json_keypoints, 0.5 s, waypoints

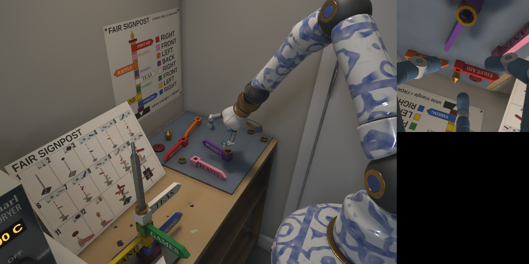R 552 -325 136, 50 -15 -85, 27 96 0, 59, tips 0 -38 139, 33 19 140, -32 19 140. Base. Camera 166 478 715, 44 -72 -54, -85 -52 1
{"arm": {"points": [491.6, -307.1, 237.9, 541.2, -363.0, 136.0, 562.9, -286.6, 135.6], "thumb": [0.0, -37.9, 139.3], "index": [32.8, 19.0, 139.6], "middle": [-32.3, 18.8, 139.5]}, "base": [0.0, 0.0, 0.000]}

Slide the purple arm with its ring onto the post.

{"arm": {"points": [474.7, -311.1, 181.7, 525.5, -366.0, 79.8, 546.4, -289.4, 79.9], "thumb": [0.0, -38.1, 139.4], "index": [32.7, 19.1, 139.9], "middle": [-32.4, 18.9, 139.6]}}
